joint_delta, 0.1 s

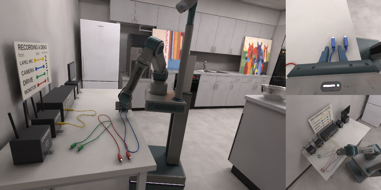R joints -76 53 -25 120 -19 44 148, 339 188 21, 16 -69 -71, -97 -23 1, 27. Torso joints 542. Base. Camera 212 1207 470, -2 -96 -29, -100 -1 8

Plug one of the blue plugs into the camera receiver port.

R502510501498501490501500 B500500500
